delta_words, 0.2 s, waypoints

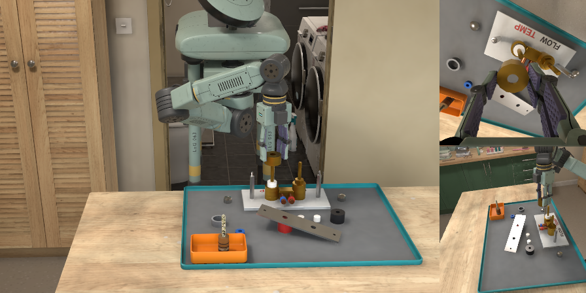R 147 707 1659, 0 100 -1, 90 0 43, 47. Base. Camera 879, 0 38 92, 100 0 0

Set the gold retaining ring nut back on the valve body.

R right 2 down 1 away 26 ccw 8 close 9 B500500500
